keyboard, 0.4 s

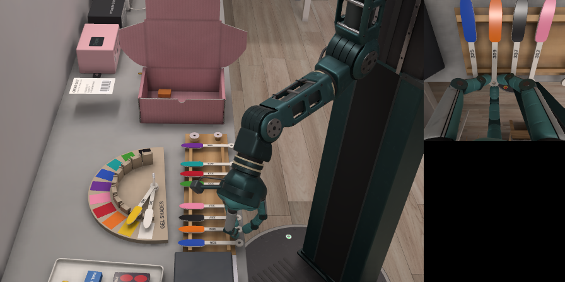R 80 868 763, 0 100 0, 48 0 88, 14, tips 0 -16 152, 13 7 152, -13 8 152. Base. Camera 897, 2 64 77, 100 -3 0

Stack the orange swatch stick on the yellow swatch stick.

> a28 r51 w18 k6 q8 j8 x14 thumb 0 -1 1
